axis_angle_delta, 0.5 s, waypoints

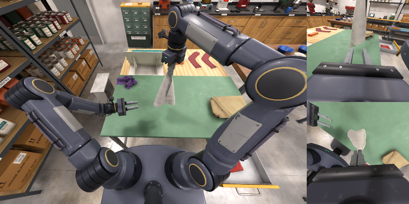R 467 -87 1251, 3 2 -100, 70 -72 0, 2. L 428 117 1008, 26 -96 -14, -97 -26 0, 28. Base. Head 0 55. Camera 45 1 1590, 57 0 -82, 0 -100 0

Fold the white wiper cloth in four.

right position: 0.0 0.0 0.1; rotation: 0.00 0.00 -1.00 15.8; gripper: 0.0
left position: 0.2 -1.7 0.2
base: 0.0 0.0 0.0
